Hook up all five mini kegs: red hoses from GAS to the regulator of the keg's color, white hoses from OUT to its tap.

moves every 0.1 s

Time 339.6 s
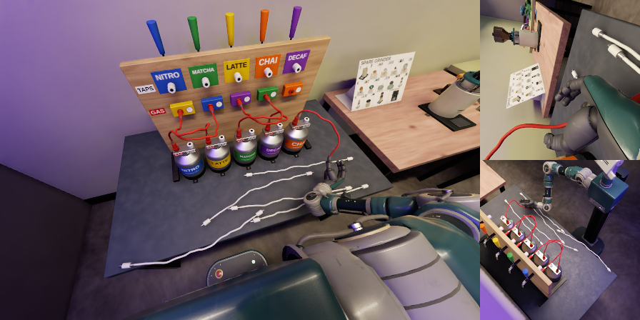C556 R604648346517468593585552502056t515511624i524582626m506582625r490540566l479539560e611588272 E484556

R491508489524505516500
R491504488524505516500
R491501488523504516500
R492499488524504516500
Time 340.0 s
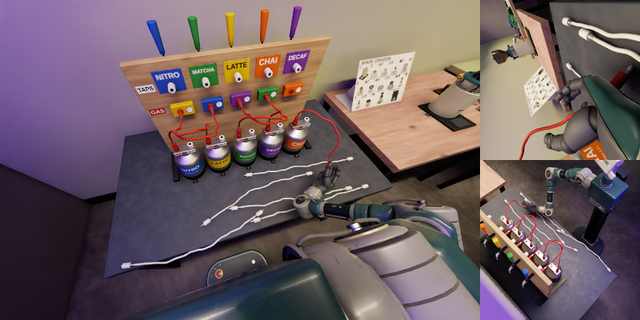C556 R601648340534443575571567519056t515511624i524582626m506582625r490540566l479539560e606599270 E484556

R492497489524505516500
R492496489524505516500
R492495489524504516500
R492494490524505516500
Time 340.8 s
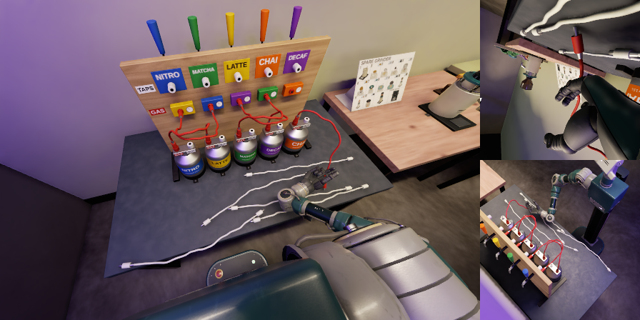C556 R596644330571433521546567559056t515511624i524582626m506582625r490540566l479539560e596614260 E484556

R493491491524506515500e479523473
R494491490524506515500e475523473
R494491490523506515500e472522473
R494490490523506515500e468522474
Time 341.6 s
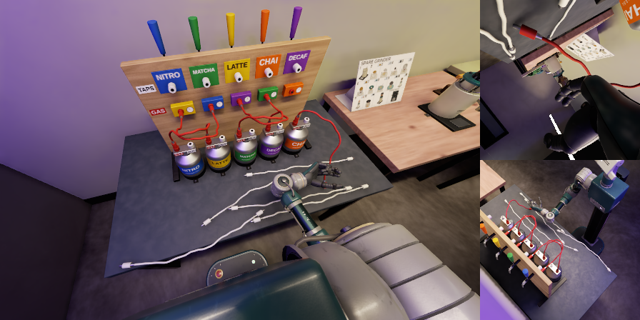C556 R593637319592482466538528588056t515511624i524582626m506582625r490540566l479539560e571632240 E484556

R500493489523508516500e473509489
R502496490522508516500
R506501494522509516500
R508505499522509516500e492502503
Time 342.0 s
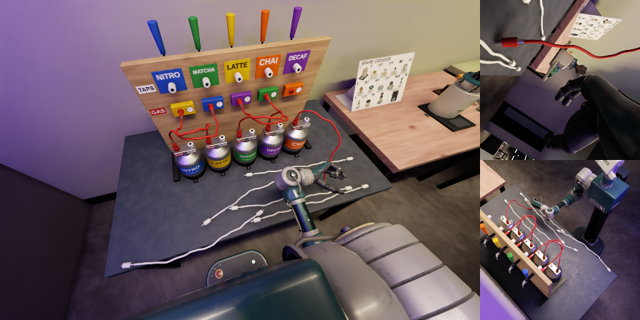C556 R595639315587519454545507589056t515511624i524582626m506582625r490540566l479539560e561635237 E484556

R508507502522509516500e496502505
R508507503521510516500e493503506
R509507504521510517500e489503506
R509507505521510517500e500500505
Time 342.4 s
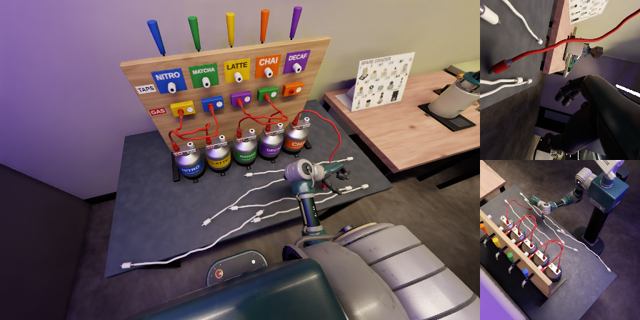C556 R598643317573550453557494582056t515511624i524582626m506582625r490540566l479539560e557636239 E484556

R508508505521510517500e509498504
R509507505520510518500e512497503
R509507504520511518500e503499502
R509508504520511518500e503499499
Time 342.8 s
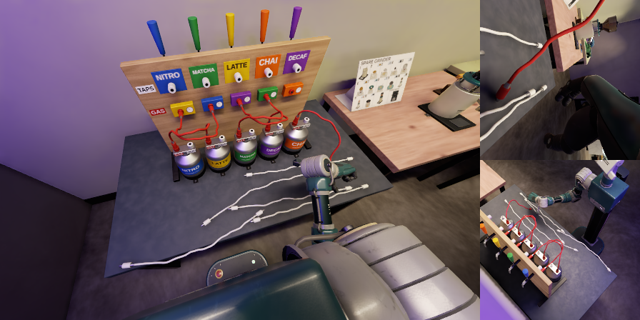C556 R602648320545583466574487566056t515511624i524582626m506582625r490540566l479539560e560636240 E484556

R508509504520511518500e503500498
R510509504519511519500e507498497
R509509504518511519500e503499497
R509509504518511519500e505498495
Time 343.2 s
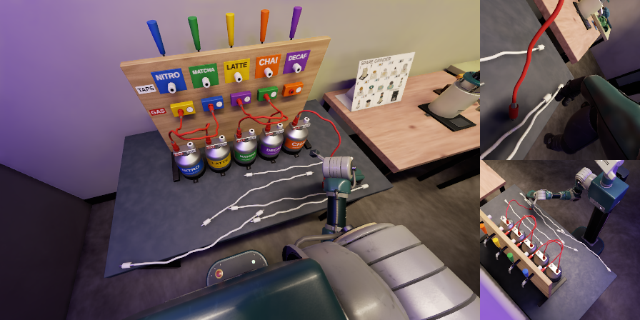C556 R605653323515598487587493550056t515511624i524582626m506582625r490540566l479539560e562635239 E484556

R508511504518511520500e503499494
R509512504518511520500e505497493
R509514505517511520500e502498495
R509516507515510519500e500499498
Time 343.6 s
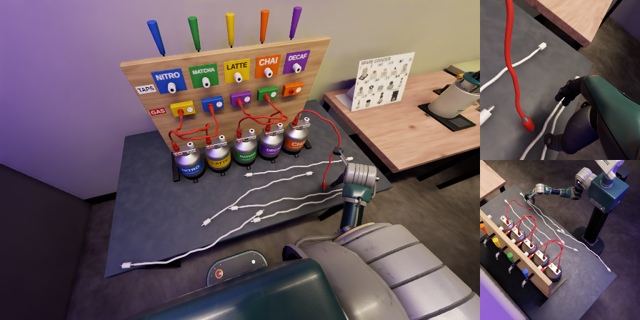C556 R608659327485598513593510535056t515511624i524582626m506582625r490540566l479539560e563635237 E484556

R508518508513509516500e503499498
R507519509511507513500e503499500
R504518509507505509500e500501504
R500515508504503505500
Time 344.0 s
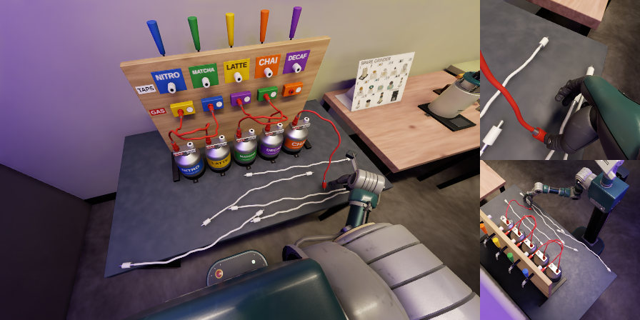C556 R610667331470591529593522528056t515511624i524582626m506582625r490540566l479539560e563634237 E484556

R498509505
hold
hold
R497494495
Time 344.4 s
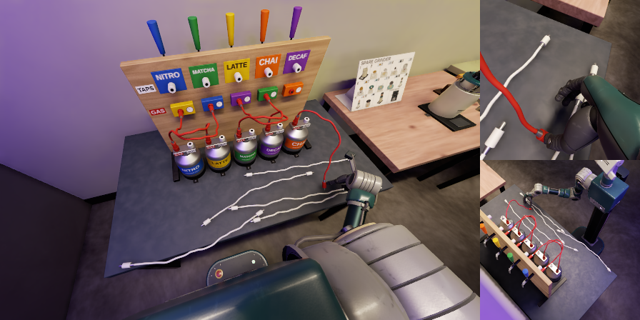C556 R609668332469590530593523528056t515511624i524582626m506582625r490540566l479539560e562635238 E484556

R495490491e506496489
R493488489501500500500e511493481
R492490488503500500500e506495479
R493497488508499501500e500495475
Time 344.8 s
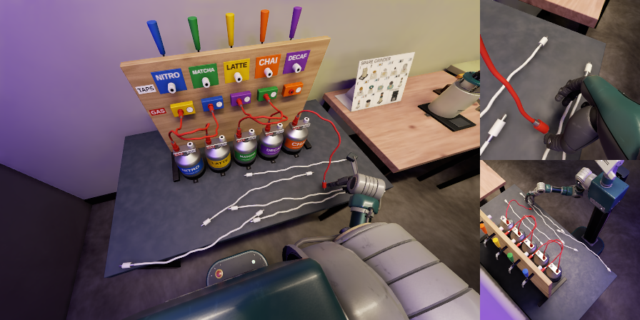C556 R606664328469589533593522528056t515511624i524582626m506582625r490540566l479539560e564633231 E484556

R494504489512499502500e499493469
R495508490514500502500e499491467
R495509492514500502500e499490470
R495509497512500502500e500492480
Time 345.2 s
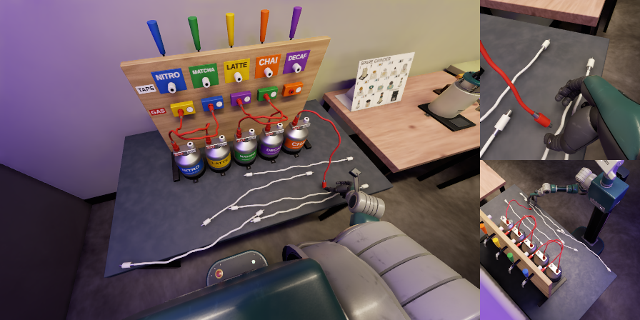C556 R605667325467580550593518533056t515511624i524582626m506582625r490540566l479539560e563630217 E484556

R495508502509500501500e501495490
Re501498496
R499501501501500500500
hold
hold
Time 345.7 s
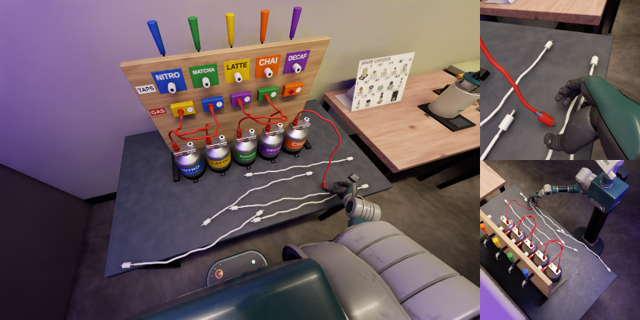C556 R604669326466577554592517534056t515511624i524582626m506582625r490540566l479539560e563628214 E484556

hold
R499499500
hold
R499499501
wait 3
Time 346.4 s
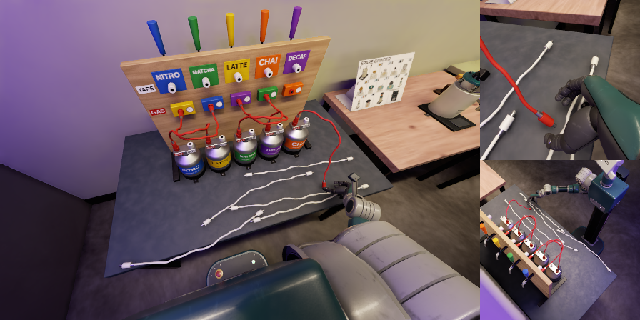C556 R604669326466577554592517534056t515511624i524582626m506582625r490540566l479539560e563628214 E484556

R496504505501500500500t500506500i500494500m500494500e506499502
R494509510t500512500i500489500m500489500e511498504
R493510511501499500500t500506500i499497500m500497500l500500499e513497504
R494508510t501519497i499491499m500492498r500500497l500500498e512497504
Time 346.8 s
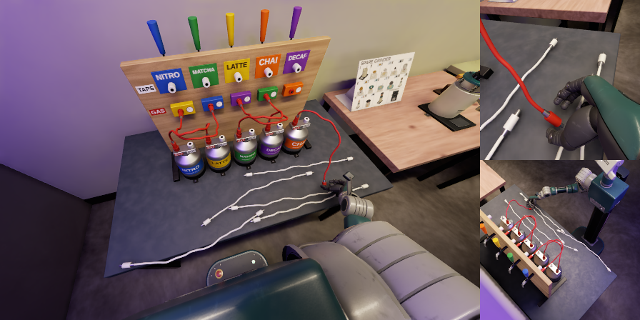C556 R602672330466576555592516535040t515520624i524575626m506575626r490540566l479539559e567628215 E484556

R495507507t500501500i500496500m500496500r500500499l501500500e507499505
R496505505t500501500r500500501l500500501
R497503503t500508498i500494499m500494499r500501500l501500500
Rt500499501i500500499m500499500r500500501l500500501
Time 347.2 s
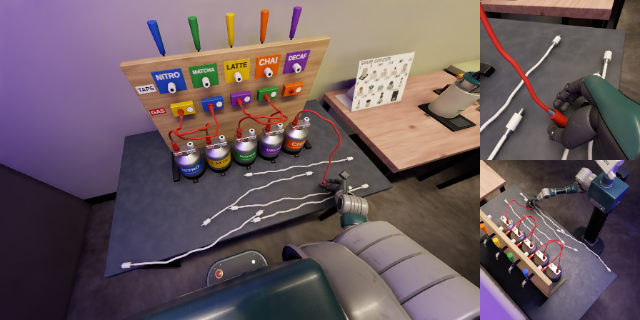C556 R601674332466576555592516535024t515528623i524568625m506568625r490540565l479539559e568628217 E484556

Ri500501500m500501500
R499499499
Rt500501500i500499500m500498500
Rt500509500i500492500m500491500
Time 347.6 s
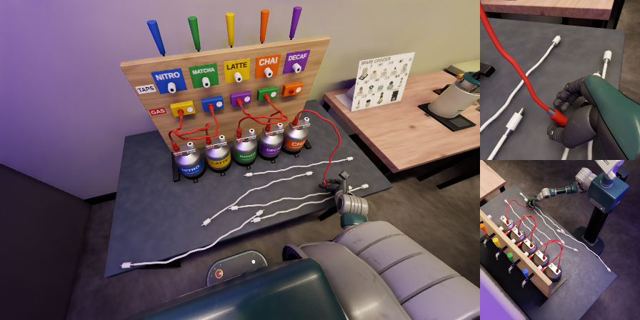C556 R601674332466576555592516535029t515525625i524569625m506568625r490540566l479539560e568628217 E484556

Rt500512500i500488500m500488500l500500499
Rt500507500i500489500m500493500
Rt501510497i499497499m500496498r500500499
Rt502525490i498493496m499490495r500500497l500500497
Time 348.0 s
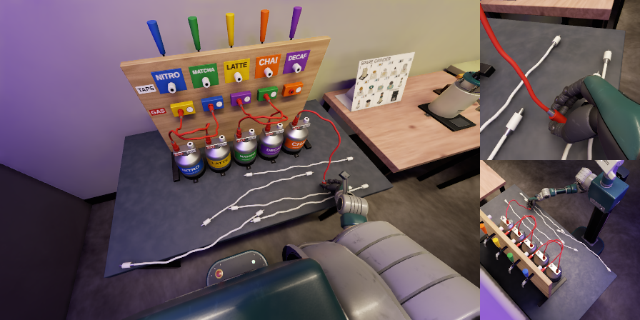C556 R601674332465576555592516535014t515533625i524561625m507561625r490540566l478539559e568628217 E484556

Rt504536483i497487494m499485492l501500497
Rt504533483i498484493m499483491r500500497
Rt504534482i498482493m499482490r500500497l501501498
Rm498481490r500500497l501501498
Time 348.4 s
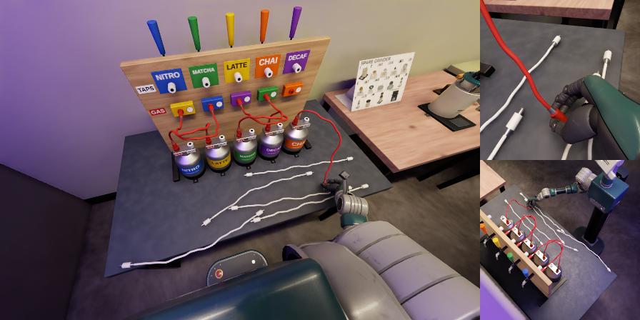C556 R601674332465576555592516535011t516536623i524561625m507562625r490540562l479540556e568628217 E484556

Rr500500497l500500498
Rr500500497l500500498
hold
Rt503532483i497483493m501483491r500501497l500501498
hold
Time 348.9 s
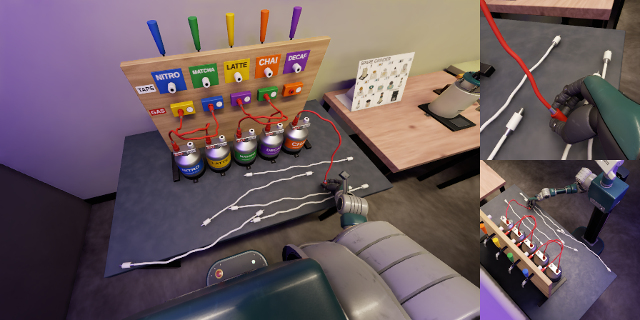C556 R601674332465576555592516535011t516535623i524562625m503561624r490540558l479540553e568628217 E484556

hold
R501495498r499501499l500501499
R502490496t503534483l500501499
R503485495
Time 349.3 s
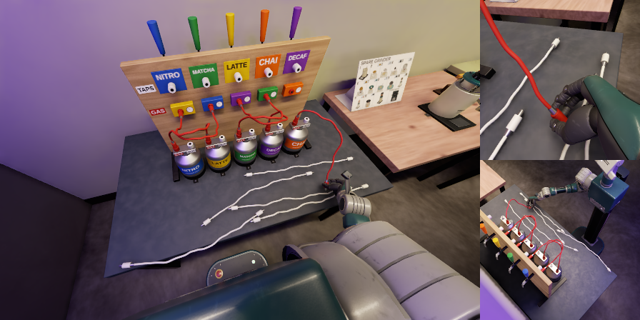C556 R601671331465576555592517535011t515535623i524561625m503560624r490541557l478542551e568627216 E484556

R504481495500499500500t503534482i496482492m502483491r500502499
R506478498500496499500
R507477503499493498500
R507479510499490498500
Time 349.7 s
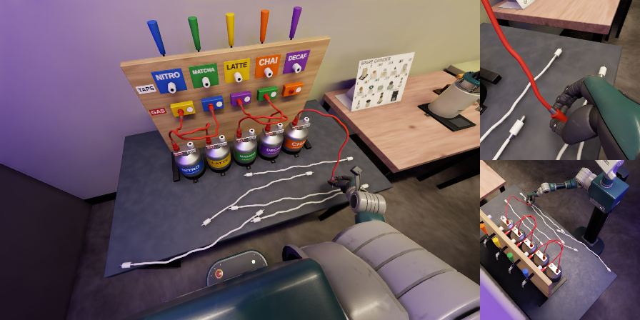C556 R604662331463577552590515542011t516535623i522561624m508561624r490543556l478542551e575623214 E484556

R507482516499488497500
R507487520499485496500
R505490522499483496500
R504492521499482495500
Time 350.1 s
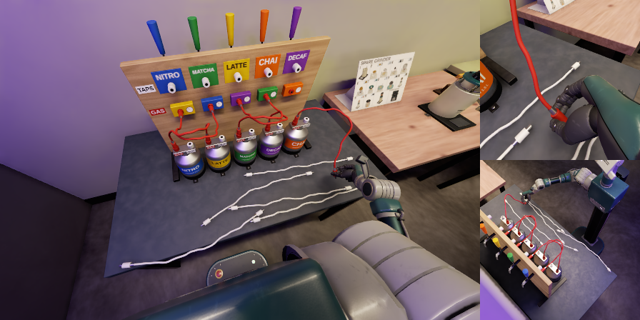C556 R607657339456580541578511561011t516535623i522561624m508561624r490543556l478542551e591615221 E484556

R503494519499481495500i499483493
R503494519499482495500
R503493519499482495500
R502493518499482494500
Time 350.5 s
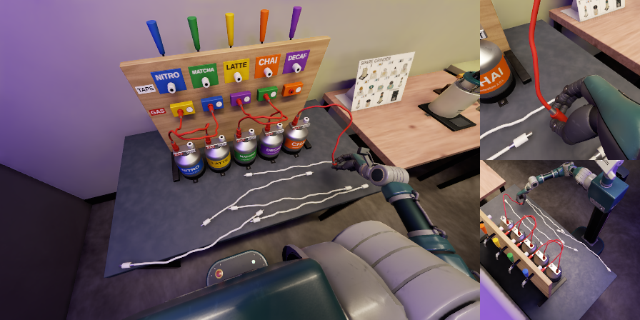C556 R608654347453584526558507581011t516535623i524561624m508561624r490543556l478542551e605604231 E484556

R501493518499482494500
R500492518499482495500t503534483i497484494
R500491518499482495500
R500490517499482494500
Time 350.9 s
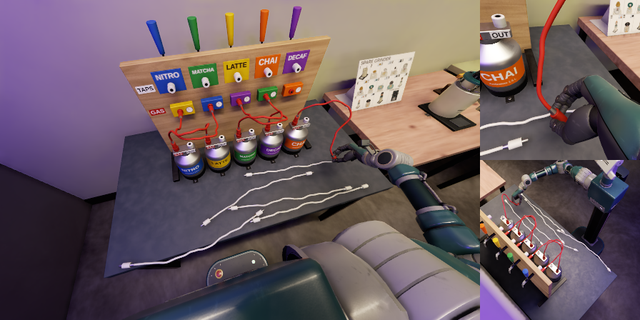C556 R609651355455588512535505594011t516535623i523561624m508561624r490543556l478542551e611596243 E484556

R500489517499482493500
R499488516499482493500
R498488515499482494500t503533483i498485494
R497487514499482494500
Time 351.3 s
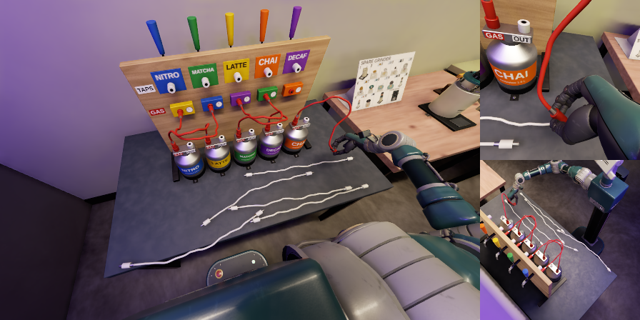C556 R609647361462592499509505600011t516535623i523561624m508561624r490543556l478542551e613591255 E484556

R496486514499482494500
R495485514500483493500
R495485513500483493500
R494485511499482493500
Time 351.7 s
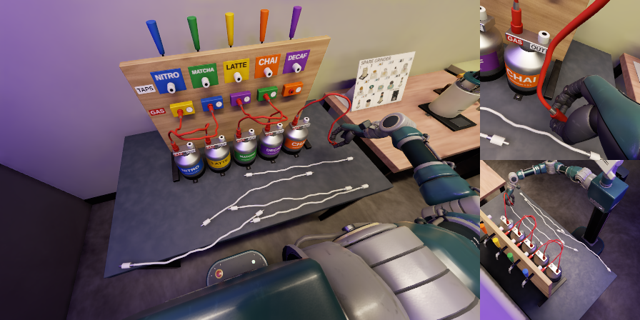C556 R608641367473596489482506598011t516535623i524560624m508561624r490543556l478542551e613587267 E484556

R493485511499482494500
R492485511500482493500
R492485511500482493500
R491485511500483493500
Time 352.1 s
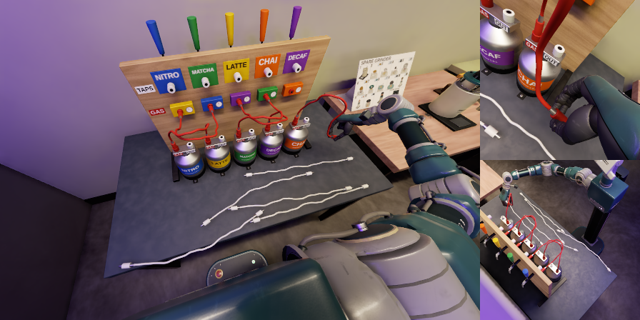C556 R605635372486597482457510590011t515535623i524560624m508561624r490543556l478542551e610584278 E484556

R489485510500483493500
R488485509500482493500
R487486509500482493500
R486487509500483493500
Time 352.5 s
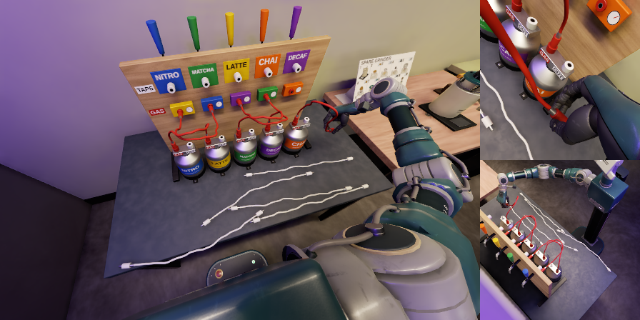C556 R601629377502598481436516575011t515535623i524560624m508561624r490543556l478542551e605583288 E484556

R486488509500483492500
R485488508501483492500
R484488507501483493500
R484489507501482493500
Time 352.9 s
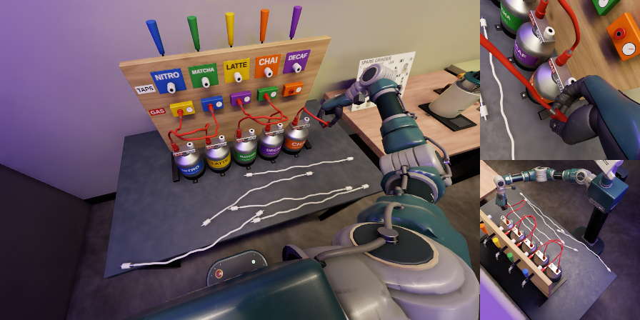C556 R596625381517597484421523557011t515535623i524560624m508561624r490543556l478542551e599582297 E484556

R484490507500482492500
R484490507500483492500
R483490507501483492500
R483490507501483492500t503532484i498486495m497482491
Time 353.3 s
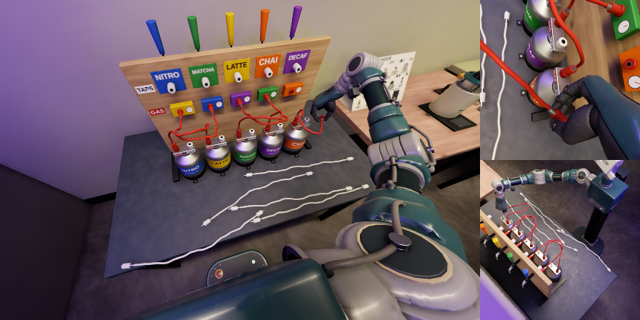C556 R590621385532594491412533534011t515535623i524560624m508561624r490543556l478542551e594580304 E484556

R482490506501483493500
R482491506501483493500
R483492506502483492500
R483492506502483492500
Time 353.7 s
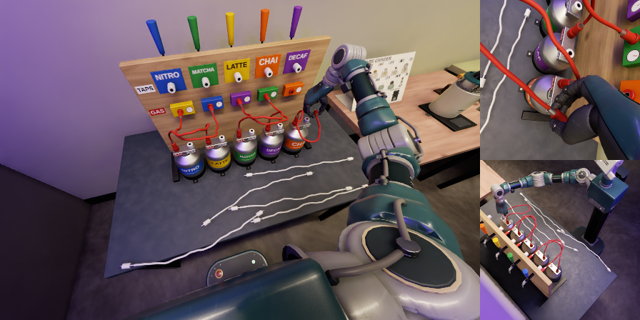C556 R584617389542591501410542514011t515535623i524560624m508561624r490543556l478542551e589579309 E484556

R483492506501483492500
R482492506501483492500
R482492506502483493500t504535483i497484494m497482492
R481492507502483493500
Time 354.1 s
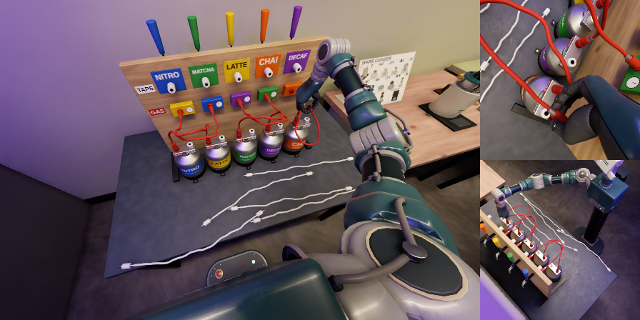C556 R576614393551584518416553489011t515535623i525560625m507561624r490543556l478542551e584577313 E484556

R479492509502483492500
R477490512502484493500
R476491514501486493500t504534484m499483492
R480492515501490495500t504533485i496485495
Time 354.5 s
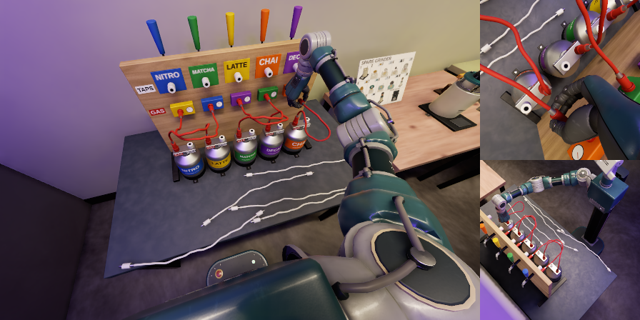C556 R567610400554578531426562472011t515534624i525560625m507561625r490543556l478542551e577575318 E484556

R484494515501493497500m499484493
R489496513501496498500t504532486i497486495
R493497511t503530486m498485493
R496498506t503529488i498487495m498485494
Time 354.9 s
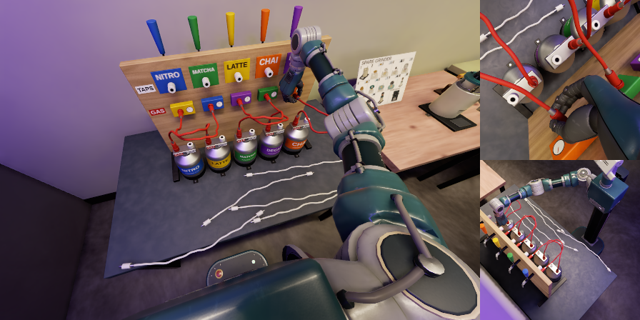C556 R563609406554577534429563469011t515534624i524560625m507561625r490543556l478542551e569571323 E484556

Rt503527488m498486494
Rt503526489i498488495
Rm499487494
hold
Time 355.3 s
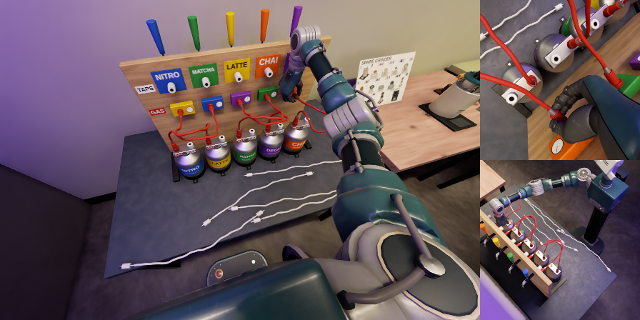C556 R563609406554577534429564469011t515534624i523560625m506561625r490543556l478542551e568571323 E484556

hold
R499499497t503528488m499486494
hold
hold
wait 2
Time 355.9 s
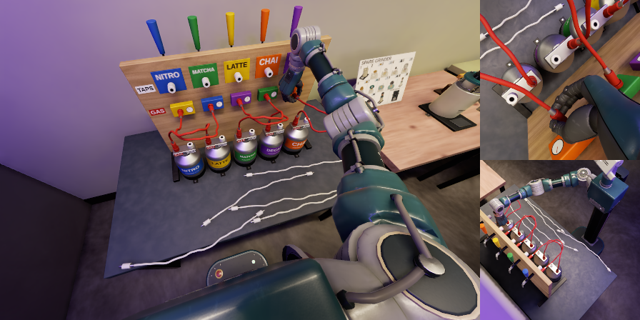C556 R563609406554577534429563469011t515534624i523560625m507561625r490543556l478542551e568571323 E484556

hold
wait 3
R499500498503501501500
R500500497505503501500
R501500497506504501500
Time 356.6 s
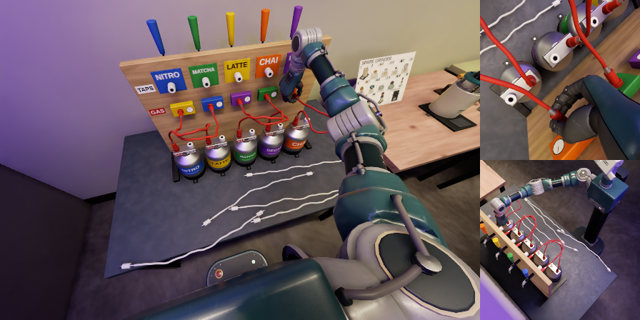C556 R563609406554576536428564474011t515534624i523560625m507561625r490543556l478542551e570573322 E484556

R499500499506504502500
R498500501
R497499503
R496499505
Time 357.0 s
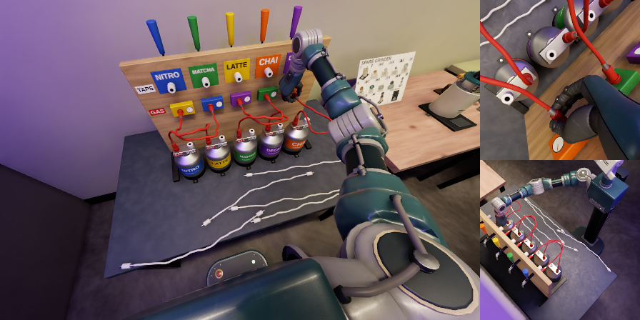C556 R562610407554575538426564479011t515534624i523560625m507561625r490543556l478542551e572574321 E484556

R497499504
hold
R499499500
hold
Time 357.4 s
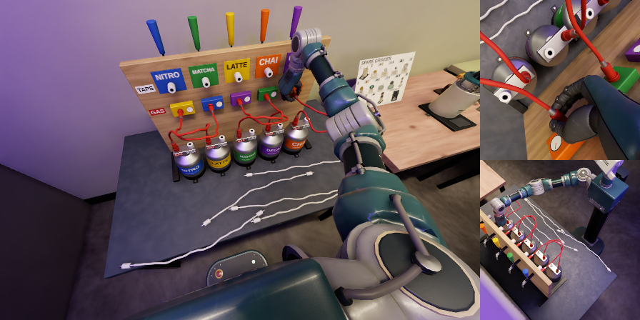C556 R562609409554575538426564479011t515534624i523560625m507561625r490543556l478542551e570573322 E484556

hold
hold
R498499501503498500500t503533485i498485495m499483492
R498499503505496501500t504538480i497482493m498480490
R498498507t504539479
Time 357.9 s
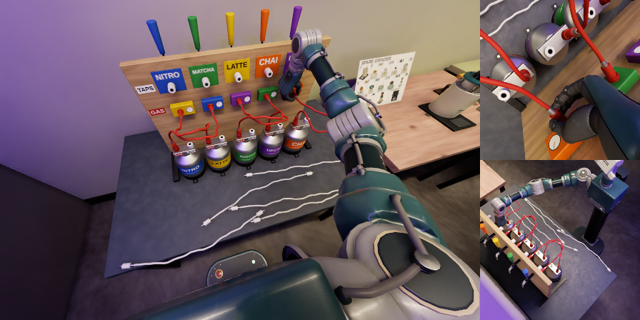C556 R562610410552574542426564479011t516535624i524560625m508561625r490543556l478542551e571574321 E484556

R497497510501500500500i496481492
R496497510i497482492
R496497510
R497497509
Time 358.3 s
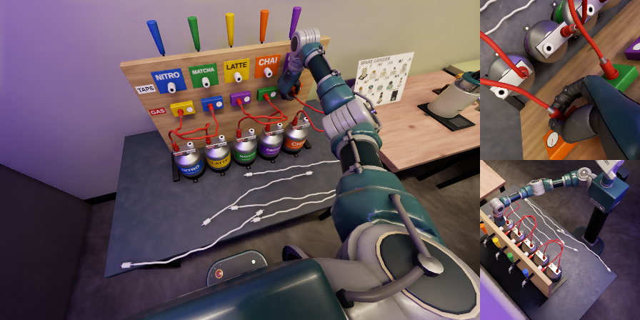C556 R562609413553575541426564478010t518536624i525561625m510562625r490543556l478542551e567572325 E484556

R497497508
hold
hold
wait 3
R494496509
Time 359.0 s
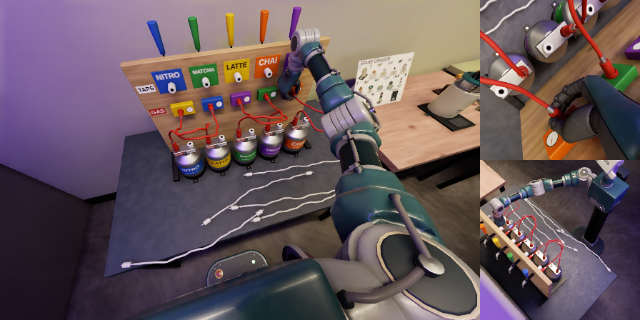C556 R562609413553575541426564478010t518536623i526562625m510562625r490543556l478542551e566571325 E484556

R493495510
hold
hold
hold
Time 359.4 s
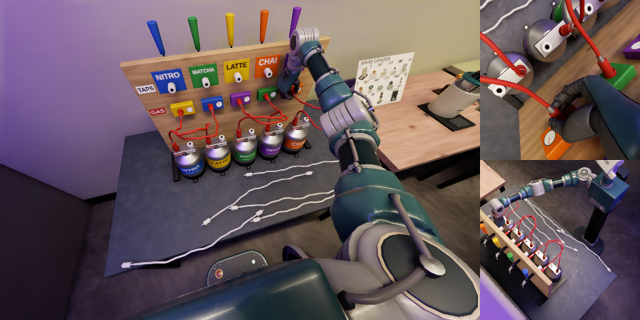C556 R561609414553574541427564478010t518536623i525562625m510562625r490543556l478542551e565571325 E484556

hold
hold
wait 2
R497499500
R499500494
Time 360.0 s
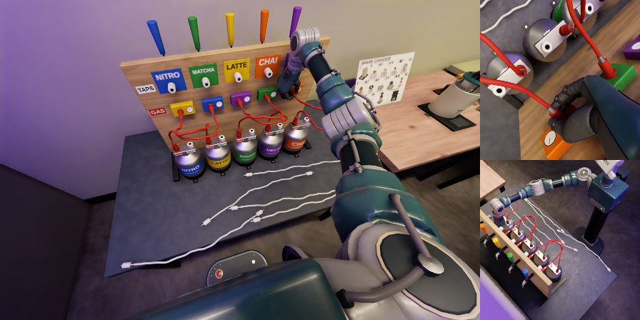C556 R561609412552574542427564478010t517536624i525561625m509562625r490543556l478542551e567572324 E484556

R499500494
R498500495500501500500
Rt504538479m496480490
hold
R499498497 B500500500
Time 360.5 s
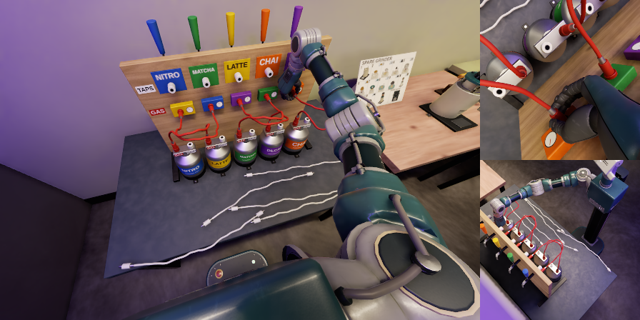C556 R562609411553574542426564479010t516535624i525560625m509561625r490543556l478542551e569573322 E484556

hold
hold
hold
R499499498t505539479
hold
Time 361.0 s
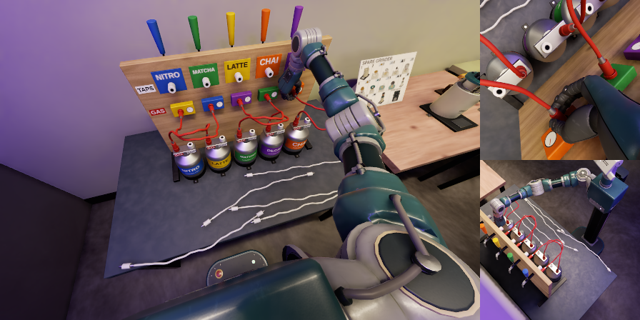C556 R562609411553574542426564479010t516535624i525560625m509561625r490543556l478542551e570573322 E484556

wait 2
Rt505538480i496483493
Rt502519493i498492497m498491496
Rt500499500i501500500m500499500
Ri501501500m500501500
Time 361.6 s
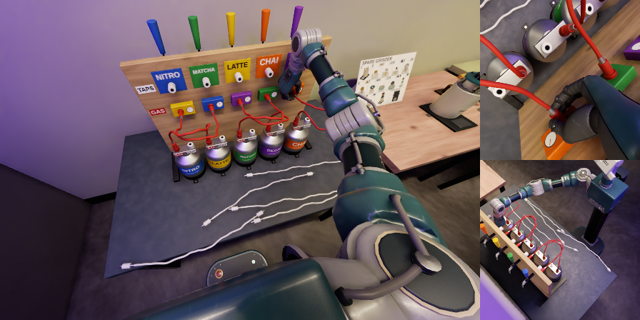C556 R562609411553574542426564479013t516533624i525561625m509562626r490543556l478542551e570573322 E484556

Rt500499500i500501500m500501500
Rt500499500i500502500m500502500
Rt500498500i500503500m501503500
Rt499490499i500509500m500509499r500499502l500500502
Rt499486500i499514500m498513500r500498506l501498505
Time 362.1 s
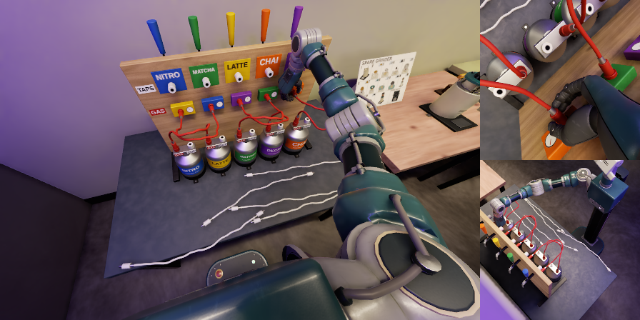C556 R562609411553574542426564479026t516527624i525568625m510569625r490542557l478542552e570573322 E484556

Rt499487500i499512500r500499504l500499503
Ri499506500m498506500r500497504l501498505
Rm499502500r500498504l500499504
Rm499501500
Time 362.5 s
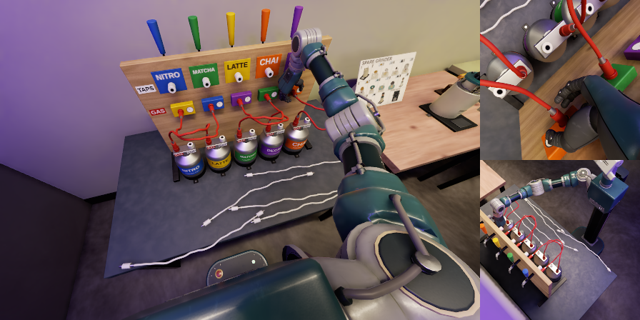C556 R562609411553574542426564479045t515517624i524577625m507577625r490539562l479539557e570573322 E484556

hold
Rr500501502l501500501
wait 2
R497495495
R492489492
